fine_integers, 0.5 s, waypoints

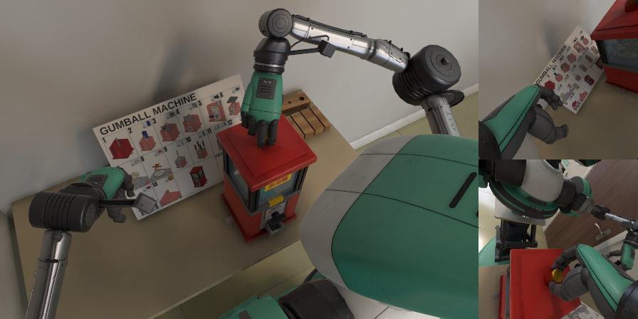R 411 -26 354, -1 0 -100, -75 66 1, 24, tips 14 25 124, 24 63 125, 6 64 126, -10 41 66, -21 39 59. L 430 299 315, 1 0 -100, -90 43 -1, 39, tips 14 -20 124, 24 -74 126, 7 -74 126, -10 -40 66, -21 -39 59. Base. Camera 58 255 925, 48 -29 -83, -50 -86 1
41078,-2594,35416,12993,-28501,-51,2389,1424,2476,12425,2399,6326,12529,637,6403,12558,-975,4070,6588,-2118,3908,5918,43019,29870,31460,-16673,26539,-48,3870,1439,-1998,12408,2375,-7361,12586,658,-7375,12555,-988,-4031,6621,-2106,-3898,5928,0,0,0

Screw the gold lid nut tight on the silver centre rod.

41090,-2627,35413,-224,-31344,-56,457,1666,4837,11708,2236,5210,12169,613,5266,12044,-975,4071,6288,-2118,3908,5618,43011,29840,31469,-16615,26595,-54,3841,1449,-1986,12410,2373,-7422,12584,660,-7381,12552,-994,-4038,6639,-2070,-3900,5926,36,-44,-8
